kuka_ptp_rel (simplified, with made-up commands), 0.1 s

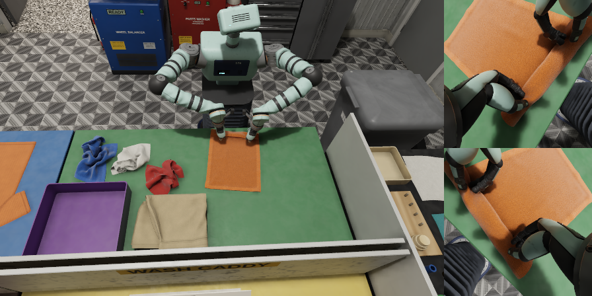R joints 104 52 -94 111 114 -75 98, 429 -59 832, -60 7 -80, 80 10 -59, 8, tips 13 30 104, 18 49 105, 3 51 105. L joints 115 51 -109 107 123 -63 72, 445 85 832, -60 7 -80, -76 27 59, 8, tips 13 -29 104, 18 -49 105, 3 -50 105. Torso joints 161. Base. Camera 1321 -165 1953, -58 7 -81, 6 100 5

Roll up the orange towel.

R: PTP_REL {A1 -0.12, A2 -0.19, A3 0.22, A4 -0.93, A5 1.73, A6 -0.45, A7 -1.13}
R: GRIP(15.6)
R: SET_thumb({thumb_x 0.0, thumb_y 1.8, thumb_z 0.0})
R: SET_middle({middle_x 0.0, middle_y -1.9, middle_z 0.0})
L: PTP_REL {A1 -0.25, A2 -0.15, A3 0.30, A4 -0.88, A5 2.04, A6 -1.13, A7 -0.97}
L: GRIP(15.1)
L: SET_thumb({thumb_x 0.0, thumb_y -1.9, thumb_z 0.0})
L: SET_middle({middle_x 0.0, middle_y 3.0, middle_z 0.0})
